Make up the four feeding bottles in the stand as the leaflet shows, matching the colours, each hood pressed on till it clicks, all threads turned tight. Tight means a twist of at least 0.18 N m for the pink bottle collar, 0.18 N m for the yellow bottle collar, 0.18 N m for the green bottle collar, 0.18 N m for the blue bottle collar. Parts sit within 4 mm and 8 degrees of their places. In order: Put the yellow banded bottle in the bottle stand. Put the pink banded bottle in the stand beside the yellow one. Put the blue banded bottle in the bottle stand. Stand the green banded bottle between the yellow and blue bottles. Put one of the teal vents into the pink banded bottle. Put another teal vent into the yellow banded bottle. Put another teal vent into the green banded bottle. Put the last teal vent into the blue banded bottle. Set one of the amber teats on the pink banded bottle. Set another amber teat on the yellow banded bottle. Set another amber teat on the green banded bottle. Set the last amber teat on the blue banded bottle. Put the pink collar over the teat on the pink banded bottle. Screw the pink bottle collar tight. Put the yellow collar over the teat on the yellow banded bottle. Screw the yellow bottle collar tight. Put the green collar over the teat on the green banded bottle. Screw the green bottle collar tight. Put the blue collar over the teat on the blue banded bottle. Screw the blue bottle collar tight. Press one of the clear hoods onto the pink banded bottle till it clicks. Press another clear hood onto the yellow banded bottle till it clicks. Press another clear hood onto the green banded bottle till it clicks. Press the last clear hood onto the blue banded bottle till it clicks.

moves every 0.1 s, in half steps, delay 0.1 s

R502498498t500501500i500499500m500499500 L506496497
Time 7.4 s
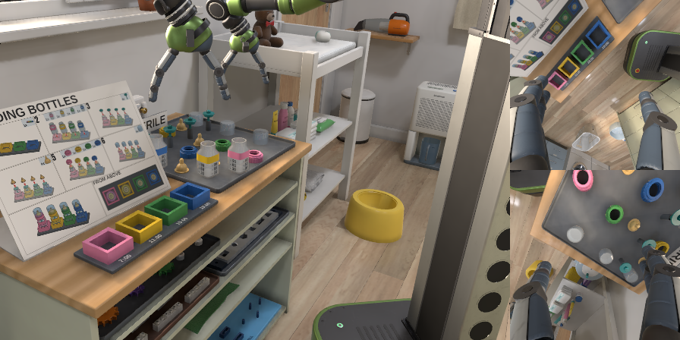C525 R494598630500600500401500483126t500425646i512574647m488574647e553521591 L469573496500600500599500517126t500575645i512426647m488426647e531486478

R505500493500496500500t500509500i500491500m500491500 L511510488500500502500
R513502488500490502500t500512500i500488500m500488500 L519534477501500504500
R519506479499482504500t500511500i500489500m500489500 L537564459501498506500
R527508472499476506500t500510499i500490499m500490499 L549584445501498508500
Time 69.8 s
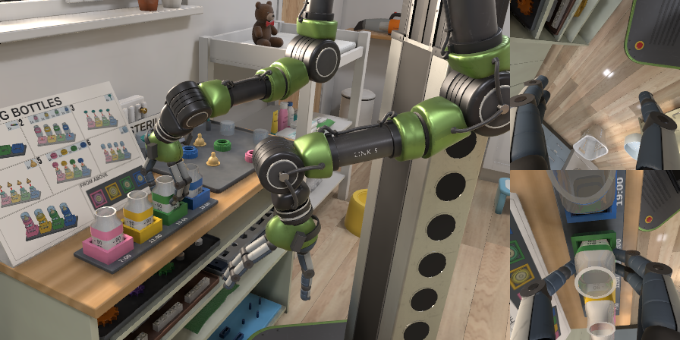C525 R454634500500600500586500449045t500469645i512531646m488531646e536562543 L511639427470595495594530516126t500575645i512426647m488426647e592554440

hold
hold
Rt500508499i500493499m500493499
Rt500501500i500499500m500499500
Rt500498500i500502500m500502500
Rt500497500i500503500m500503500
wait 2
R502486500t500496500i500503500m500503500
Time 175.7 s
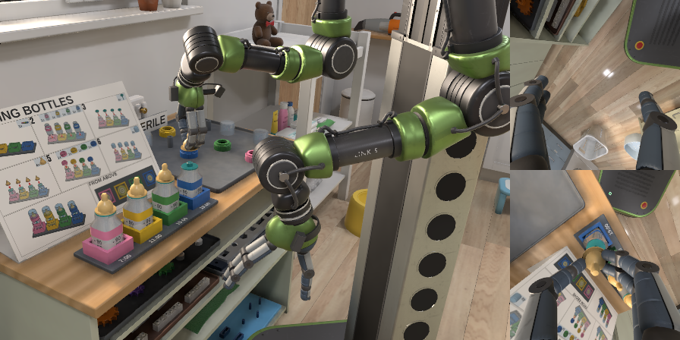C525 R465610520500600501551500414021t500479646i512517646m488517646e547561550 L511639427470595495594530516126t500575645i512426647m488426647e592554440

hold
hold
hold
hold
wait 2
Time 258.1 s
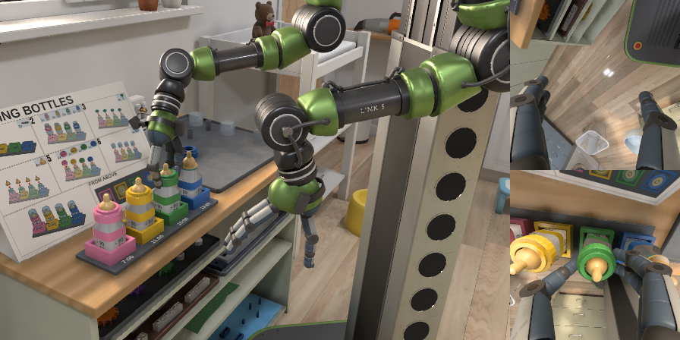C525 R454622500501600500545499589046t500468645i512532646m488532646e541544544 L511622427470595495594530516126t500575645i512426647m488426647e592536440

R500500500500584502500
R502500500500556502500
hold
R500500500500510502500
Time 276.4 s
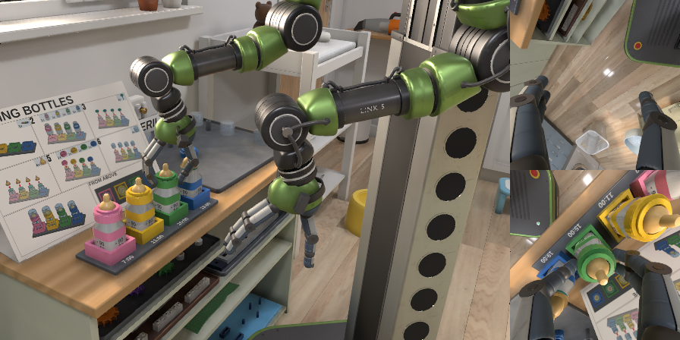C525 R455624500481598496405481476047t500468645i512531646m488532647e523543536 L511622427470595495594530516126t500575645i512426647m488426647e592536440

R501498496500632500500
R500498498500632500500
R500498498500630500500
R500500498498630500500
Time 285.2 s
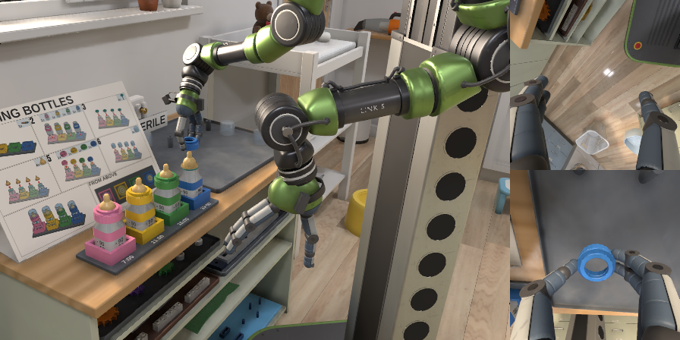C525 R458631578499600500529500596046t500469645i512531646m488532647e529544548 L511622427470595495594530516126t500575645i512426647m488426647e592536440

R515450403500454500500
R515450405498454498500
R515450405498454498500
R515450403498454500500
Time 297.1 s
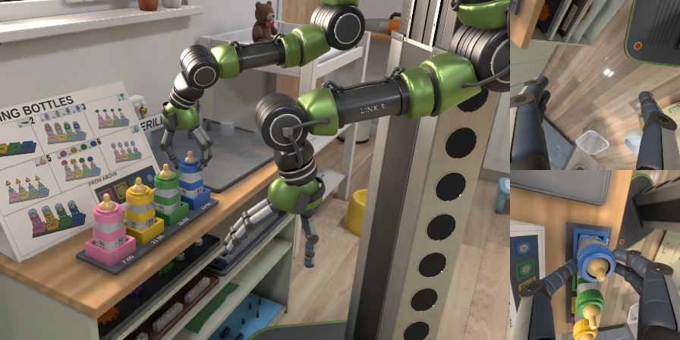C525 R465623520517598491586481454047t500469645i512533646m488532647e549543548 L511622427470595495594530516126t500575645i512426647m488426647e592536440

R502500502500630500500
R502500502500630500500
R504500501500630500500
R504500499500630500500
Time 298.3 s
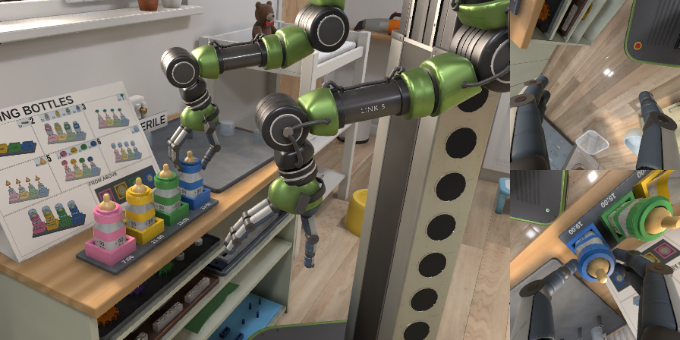C525 R467623520482598496407481470047t500469645i512533646m488532647e539544544 L511622427470595495594530516126t500575645i512426647m488426647e592536440

R497500494496632501500
R497500494496632501500
R497500494496630503500
R495500495498630502500
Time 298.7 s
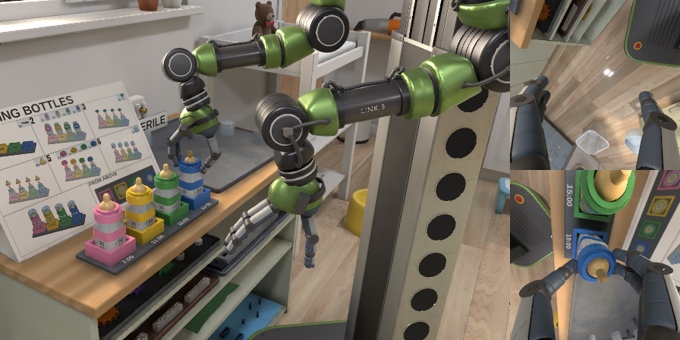C525 R467623519484598510413481545047t500469645i512533646m488532647e541544544 L511622427470595495594530516126t500575645i512426647m488426647e592536440

R495500497498632502500
R494500497498632502500
R494500497499632504500
R494500499501632504500
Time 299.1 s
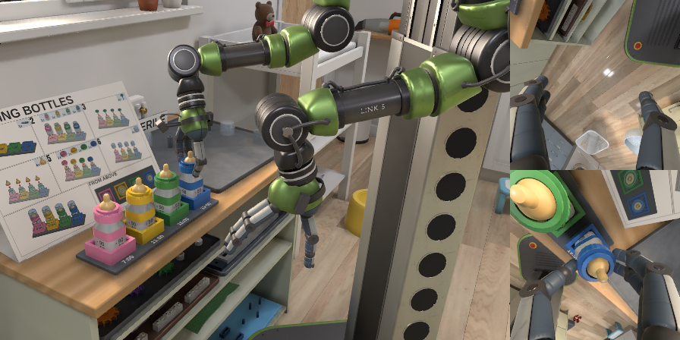C525 R466623519496598519469481593047t500468645i512532646m488532647e544544545 L511622427470595495594530516126t500575645i512426647m488426647e592536440

R494500501501632504500
R494500501501630504500
R494500503501630504500
R496500503501628504500
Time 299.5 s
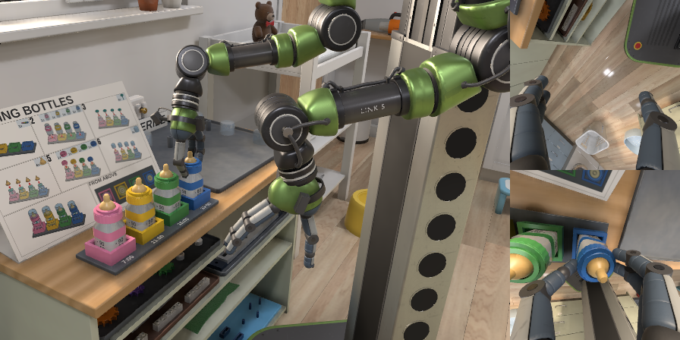C525 R466623519510598518544480587047t500468645i512532646m488532647e548543546 L511622427470595495594530516126t500575645i512426647m488426647e592536440

R496500503501614504500
R496500503501594504500
R498498502501560504500
hold
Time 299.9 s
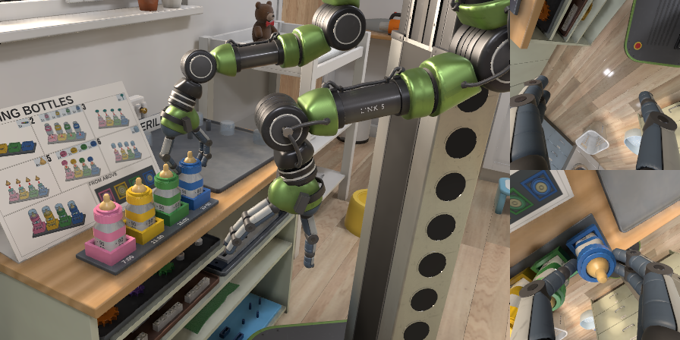C525 R465623519517598509586481548047t500468645i512532646m488532647e550543547 L511622427470595495594530516126t500575645i512426647m488426647e592536440

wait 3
Rt500510498i500492499m500492499
Rt500503500i500497500m500497500
R500500500t500499500i500501500m500501500
Rt500498500i500502500m500502500
R500500500t500497500i500503500m500503500
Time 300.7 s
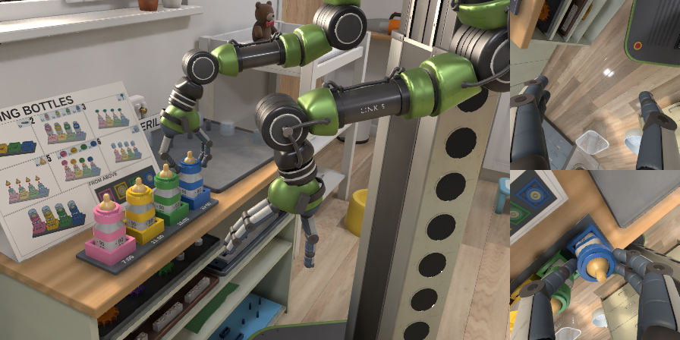C525 R465623519517598509588481545051t500466645i512535647m488534647e551543547 L511622427470595495594530516126t500575645i512426647m488426647e592536440

Rt500496500i500504500m500504500
Rt500494500i500505500m500505500
Ri500503500
Rt500497500m500502500
hold
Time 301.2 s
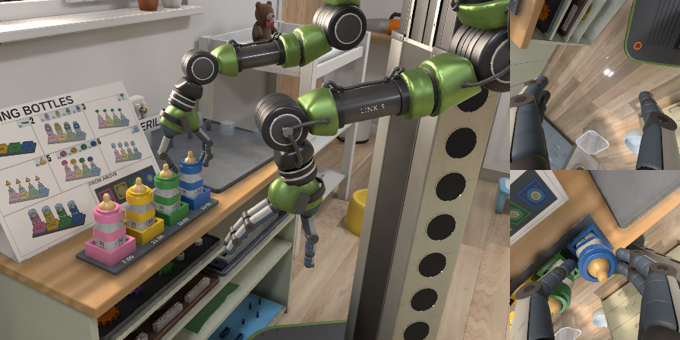C525 R465623519517598509588481544061t500461645i512538647m488538647e550543547 L511622427470595495594530516126t500575645i512426647m488426647e592536440

R502500500500496500500
R502500500500472500500
R502500498500442498500
R504498497500410498500
R504498497500388500500
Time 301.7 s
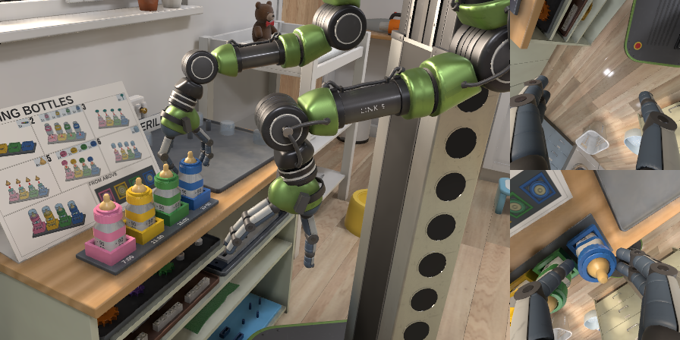C525 R465623519515598512576480561061t500461645i512538647m488538647e550543547 L511622427470595495594530516126t500575645i512426647m488426647e592536440

R504498497498376500500
R504500497498372500500
R504500499498370500500
R504500499500370500500
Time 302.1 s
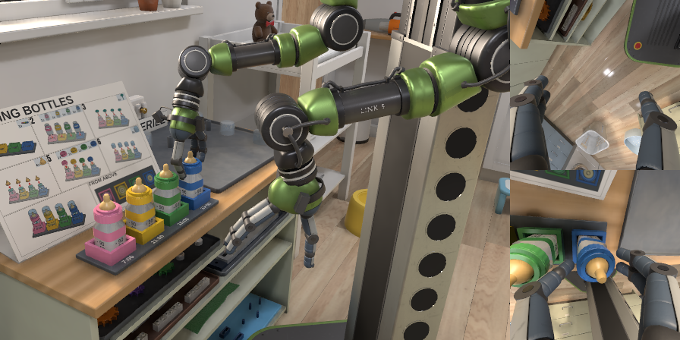C525 R466623519503598520516480597061t500461645i512538647m488538647e547543546 L511622427470595495594530516126t500575645i512426647m488426647e592536440

R504500501500370498500
R504498501500370498500
R504498501500370498500
R505500503500370498500
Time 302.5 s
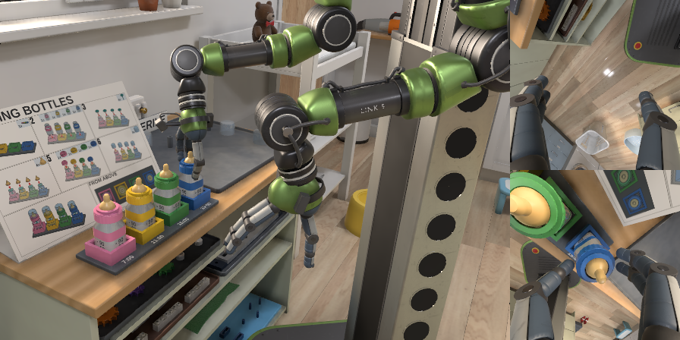C525 R466623519490598517451480585061t500461645i512538647m488538647e544544545 L511622427470595495594530516126t500575645i512426647m488426647e592536440

R503498504500370498500
R503500504500372498500
R503500504500372498500
R501500504500372498500
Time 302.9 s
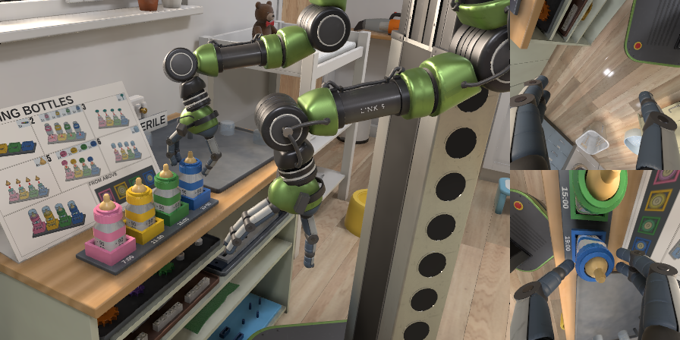C525 R466623520481598503403481516061t500461645i512538647m488538647e540544544 L511622427470595495594530516126t500575645i512426647m488426647e592536440

R501498504500370500500
R499498504500370500500
R500498502502370500500
R498500502502370500500
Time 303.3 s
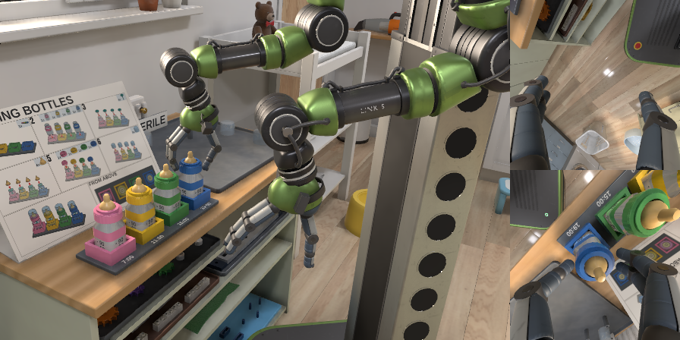C525 R466623520484598488420480443061t500461645i512538647m488538647e540544544 L511622427470595495594530516126t500575645i512426647m488426647e592536440

R498500502502370500500
R498500502500370500500
R498498500500370500500
R498498500500370500500
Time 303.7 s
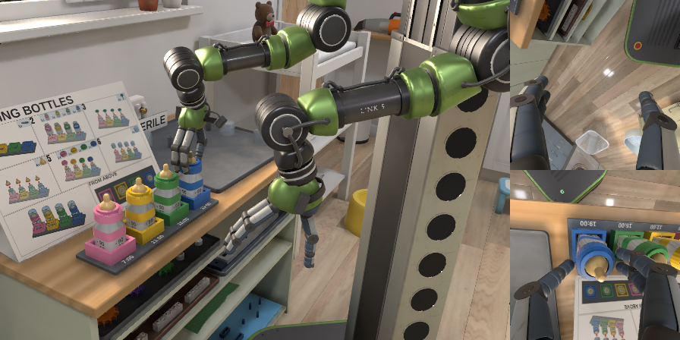C525 R465623520497598481483480403061t500461645i512538647m488538647e542544545 L511622427470595495594530516126t500575645i512426647m488426647e592536440

R498498500502370500500
R498498500500372502500
R500500498500372502500
R500500498500372502500
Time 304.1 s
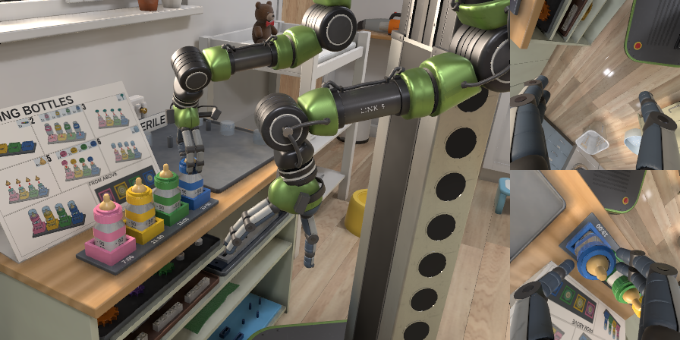C525 R465623520512598484556480420061t500461645i512538647m488538647e546543547 L511622427470595495594530516126t500575645i512426647m488426647e592536440

R497500496500370502500
R500500498500374500500
R500500498500386502500
R500498498498408502500
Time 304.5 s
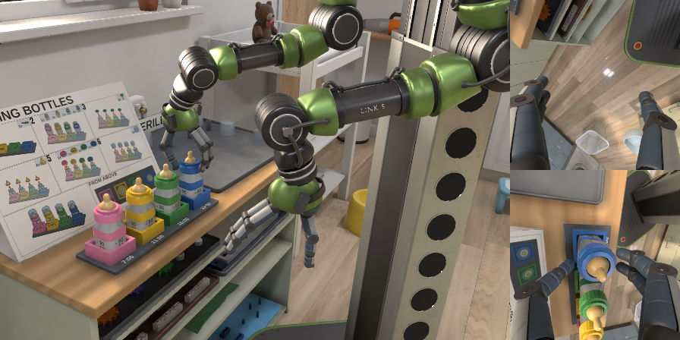C525 R465623519519598495594480473061t500461645i512538647m488538647e549543548 L511622427470595495594530516126t500575645i512426647m488426647e592536440

R500498500498440502500
R500498500
hold
Rt500504500i500496500m500496500
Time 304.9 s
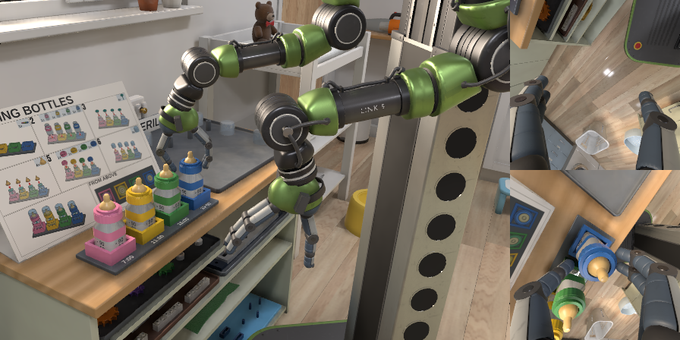C525 R465623519519598503597481515061t500461645i512538647m488538647e550543548 L511622427470595495594530516126t500575645i512426647m488426647e592536440

Rt500505500i500495500m500495500
Ri500495500m500495500
Rt500505500i500495500m500495500
Rt500505500i500495500m500500499
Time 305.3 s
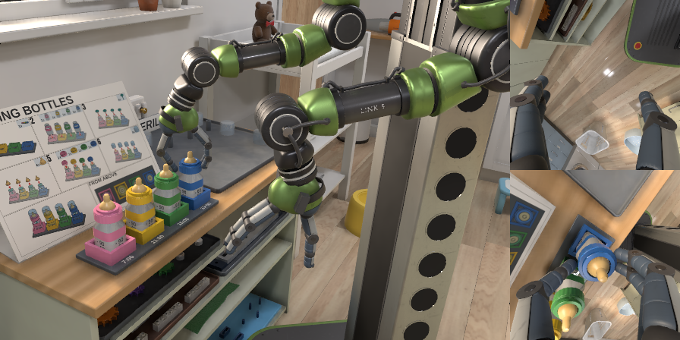C525 R465623519519598503597481515053t500465645i512535647m488535647e550543548 L511622427470595495594530516126t500575645i512426647m488426647e592536440

Ri500495500
Rt500501500i500499500m500499500
Rt500505499i500496499m500494499
Rt500510498i500491498m500490499
Rt500513497i500488497m500488498
hold
Rt500513497m500489498
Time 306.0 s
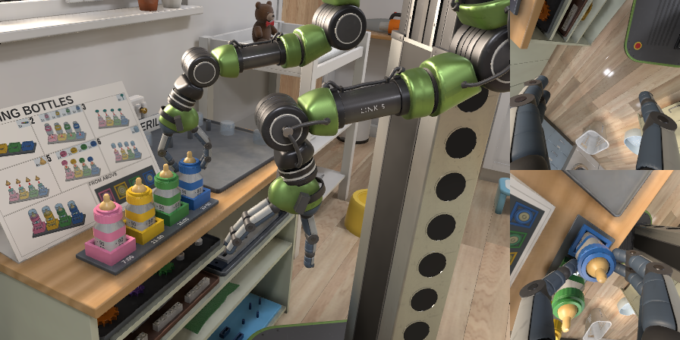C525 R465623519519598503597481515047t500469645i512532646m488533646e550543548 L511622427470595495594530516126t500575645i512426647m488426647e592536440

Ri500489498
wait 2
R500500502500528500500
R501500504500560500500
R503500504500594500500
R503500504500614500500
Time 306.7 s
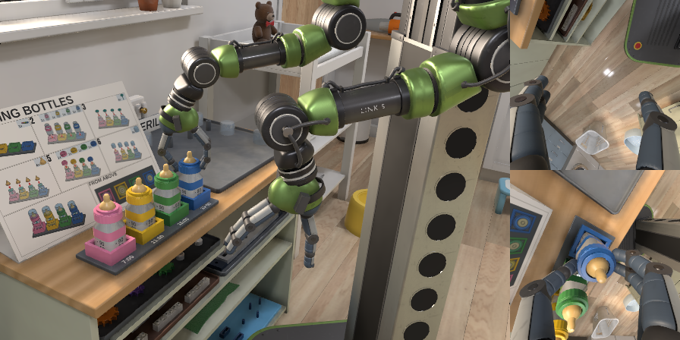C525 R465623520519598499598481495046t500469645i512532646m488533646e550543548 L511622427470595495594530516126t500575645i512426647m488426647e592536440

R503500504502626500500
R503500504502630500500
R503500504502632500500
R504500501500632500500
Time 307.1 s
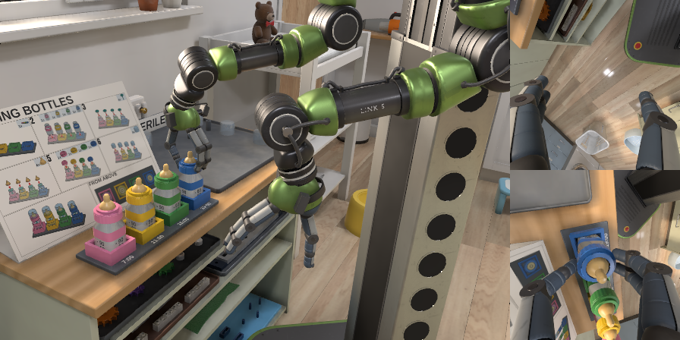C525 R465623520513598486569481430046t500469645i512532646m488533646e546543547 L511622427470595495594530516126t500575645i512426647m488426647e592536440

R504500501500632500500
R504500499500632500500
R504500499500630500500
R504500497500630498500
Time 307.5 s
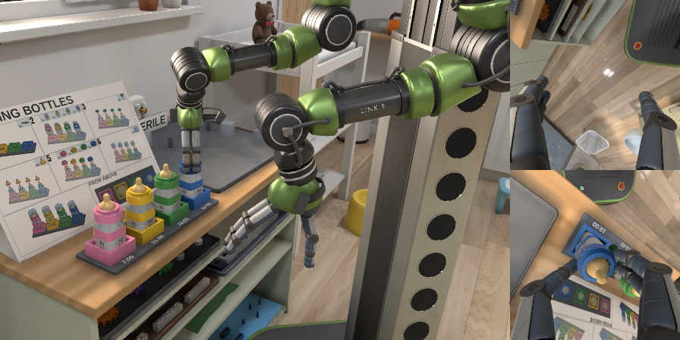C525 R466623520499598481498481402046t500469645i512532646m488533646e543544546 L511622427470595495594530516126t500575645i512426647m488426647e592536440

R504500497498630498500
R503500495498632498500
R501500496498632500500
R501500496498632500500
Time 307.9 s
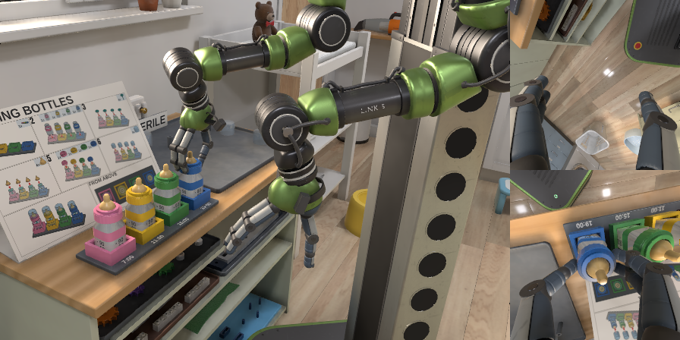C525 R467623520486598487429481432046t500469645i512532646m488533646e540544544 L511622427470595495594530516126t500575645i512426647m488426647e592536440

R499500494498632500500
R499500494498632500500
R497500494498632500500
R497500494498632502500
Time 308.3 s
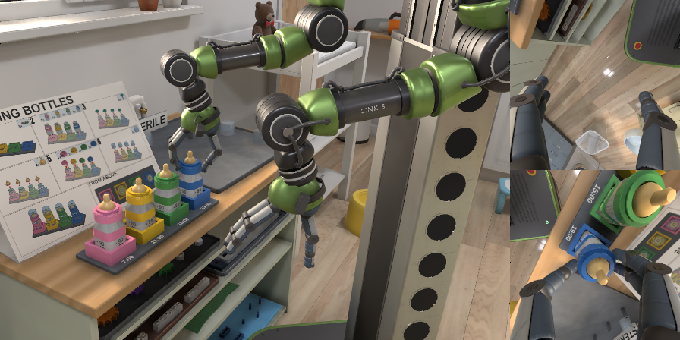C525 R467624519481598502402481502046t500469645i512532646m488533646e539544544 L511622427470595495594530516126t500575645i512426647m488426647e592536440

R497500494498632502500
R495500495498632502500
R495500497497632505500
R494500497499632504500
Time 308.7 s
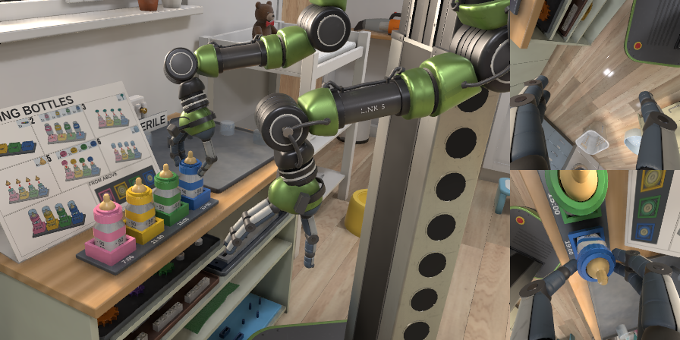C525 R466624519488598515432481571046t500469645i512531646m488532646e542544544 L511622427470595495594530516126t500575645i512426647m488426647e592536440

R494500499499632504500
R494500499499632504500
R494500501499624504500
R494500501501614504500
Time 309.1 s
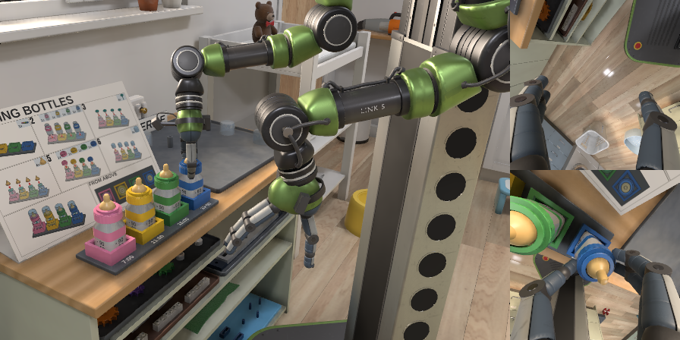C525 R466624519502598520502480598046t500469645i512531646m488532646e547543545 L511622427470595495594530516126t500575645i512426647m488426647e592536440

R494500501501600504500
R496498501501586504500
R496498503501568504500
R498500500500552502500
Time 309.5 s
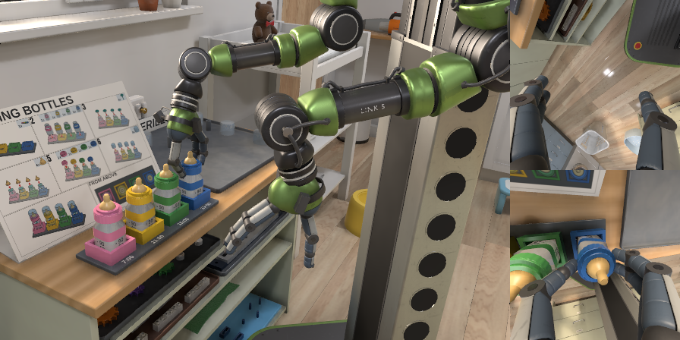C525 R465624519511598516555481581046t500469645i512531646m488533647e549543546 L511622427470595495594530516126t500575645i512426647m488426647e592536440

R500500500500534502500
Ri500492498m500487497
hold
hold
